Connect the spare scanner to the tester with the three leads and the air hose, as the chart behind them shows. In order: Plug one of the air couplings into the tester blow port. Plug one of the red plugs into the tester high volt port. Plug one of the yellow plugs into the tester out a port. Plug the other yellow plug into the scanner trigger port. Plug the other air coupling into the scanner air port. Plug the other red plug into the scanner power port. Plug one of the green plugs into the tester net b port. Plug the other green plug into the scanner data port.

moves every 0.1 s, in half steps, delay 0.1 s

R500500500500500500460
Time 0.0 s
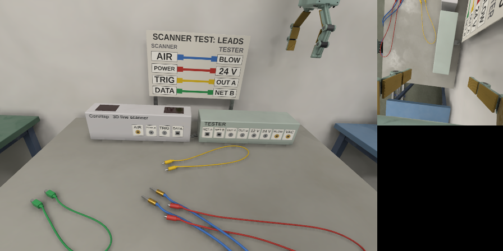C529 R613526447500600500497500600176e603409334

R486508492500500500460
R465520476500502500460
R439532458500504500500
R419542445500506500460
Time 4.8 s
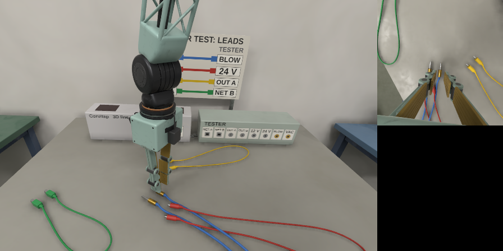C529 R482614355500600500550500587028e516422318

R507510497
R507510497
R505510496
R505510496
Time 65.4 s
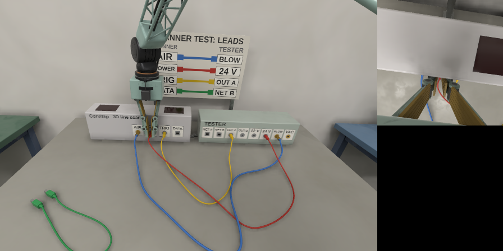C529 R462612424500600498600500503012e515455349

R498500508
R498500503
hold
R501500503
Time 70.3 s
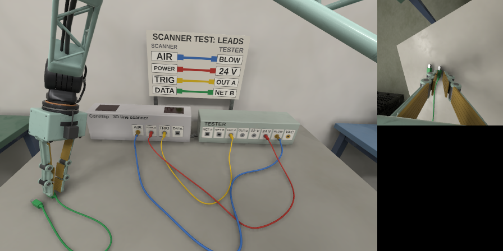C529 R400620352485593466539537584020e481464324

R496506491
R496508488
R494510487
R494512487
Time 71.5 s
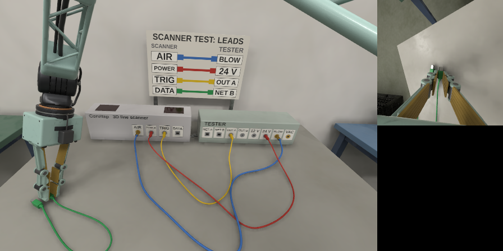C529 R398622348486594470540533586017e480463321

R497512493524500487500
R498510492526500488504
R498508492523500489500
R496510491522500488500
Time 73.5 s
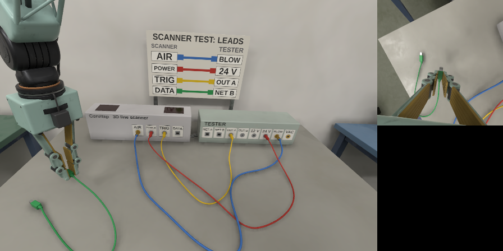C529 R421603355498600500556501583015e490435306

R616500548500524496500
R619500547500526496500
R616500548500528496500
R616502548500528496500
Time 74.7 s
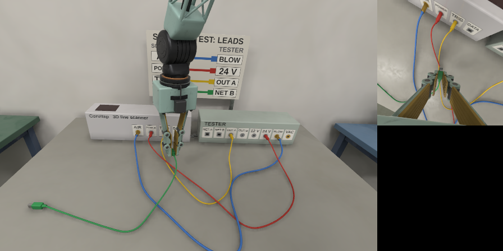C529 R496603386498600500594502534015e533421330

R615500550500526496500
R616500548500526496500
R616500548500522496500
R614502551502520497500
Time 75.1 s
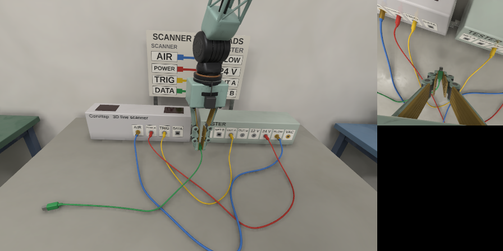C529 R518603395498600499598502518015e544421335

R608510562502520497500
R594520572500518496500
R558534585500512496500
R522542591502506497500
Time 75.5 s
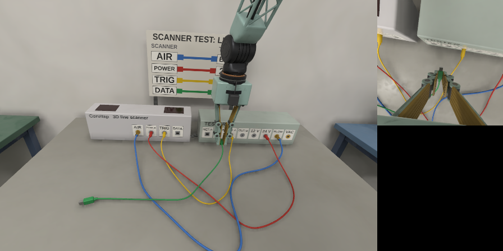C529 R539606409498600499600502505015e559423344

R501532578
R497516555
R497502528
hold
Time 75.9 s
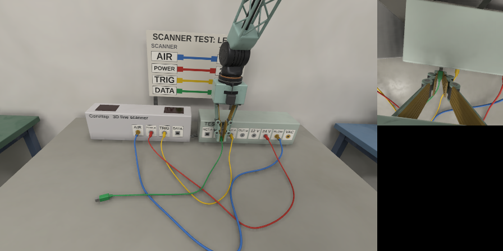C529 R540611423500600499600500503015e560434354

R497500501503500499500
hold
hold
R500500500
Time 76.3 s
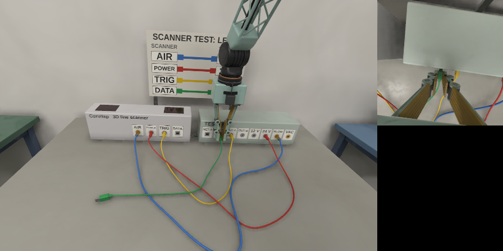C529 R540611423500600500600500503015e560434354

R501500503
R501502506
R499502509
R500500512
R500500512
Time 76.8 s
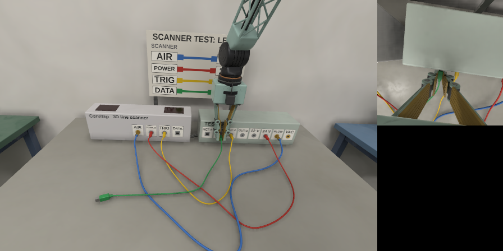C529 R540612425500600500600500503015e560435354

R501500510
R500500512
R499500513
R498500515
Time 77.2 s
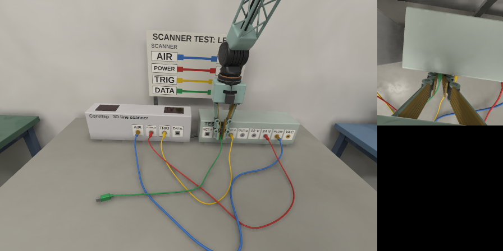C529 R540612426500600499600500503015e560436355

R499500516
R499500521
R498500522
R498500522
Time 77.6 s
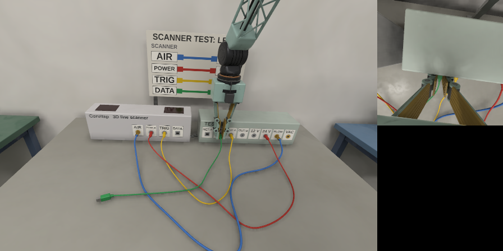C529 R540611427500600497600500503015e560437356

hold
R499500516
R498500511
R499500509
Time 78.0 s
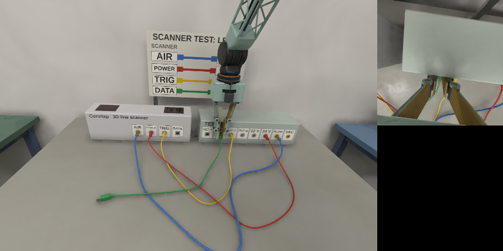C529 R540612427500600498600500503015e560437356

hold
hold
R500498507
R501500503
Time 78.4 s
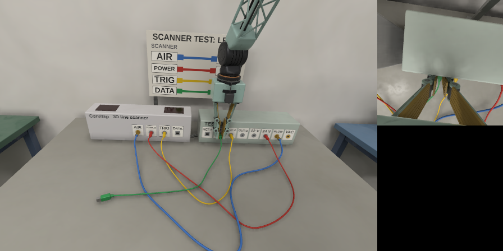C529 R540612428500600499600500503015e560436356

R499502502
R500502504
R499502509
R500502512
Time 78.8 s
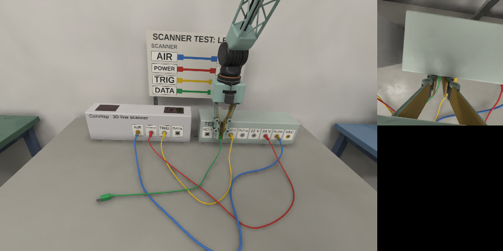C529 R540612428500600499600500503015e560436356

R499502516
R499502521
R499502521
hold
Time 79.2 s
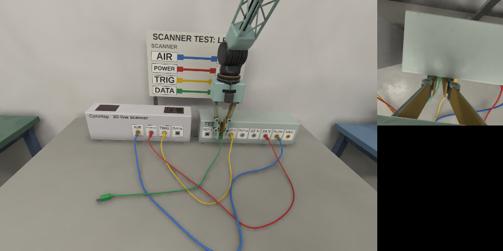C529 R540612428500600498600500503015e560437356

hold
R498502515
R499502509
R499502506
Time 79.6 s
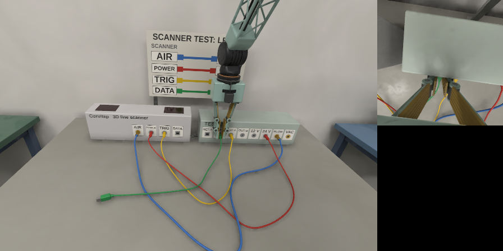C529 R540612428500600498600500503015e560437356

hold
R500502504
hold
hold
R500500500500500500500
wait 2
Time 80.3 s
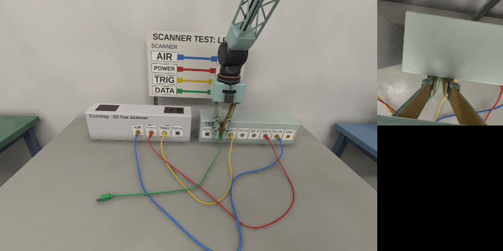C529 R540612428500600500600500503015e560436356

hold
R500500500500500500515
hold
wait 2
R499494497
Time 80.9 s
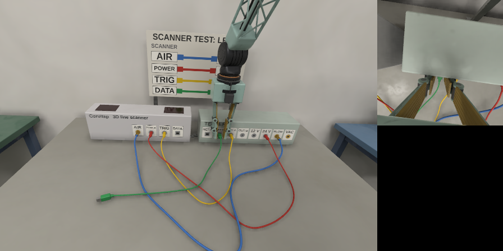C529 R540612428500600500600500503030e560436356

R501474487
R497452467
R479450438502494501500
R455462416500486500510
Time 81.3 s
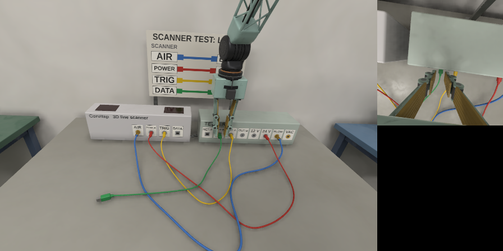C529 R540605423500600500600500503030e560431352

R427482413498472499500
R405494421497460498500
R397502427497452498500
R397500427497446501500
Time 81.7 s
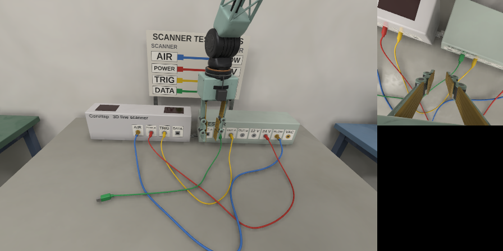C529 R523601405500600501596499526040e552422340

R396500429497440501500
R394500428497436501500
R393502430496432502500
R396500429496430502500
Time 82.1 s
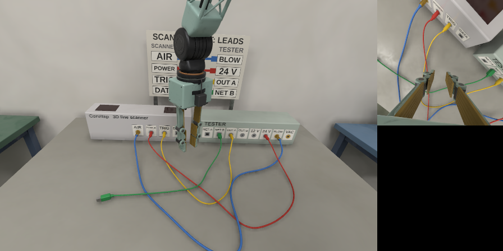C529 R498601388501600501571498571040e533421329

R394500428496430502500
R394500428496432502500
R393500430498432503500
R395502431498434503500
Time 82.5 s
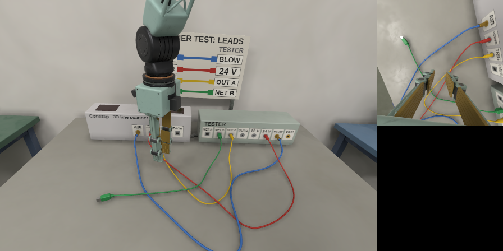C529 R478601375501600501533499594040e523421322

R396502429496436502500
R394502428496440502500
R393502430498446503500
R399510431498452503500
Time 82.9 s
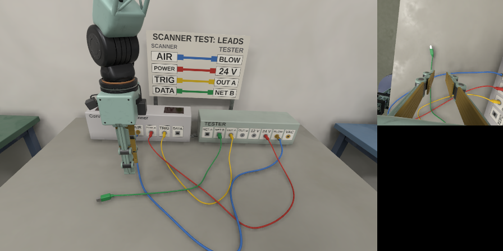C529 R456601360502600501487499599040e509423312

R411534438498460503500
R427556451498470503500
R456560473
R483548490498496503500
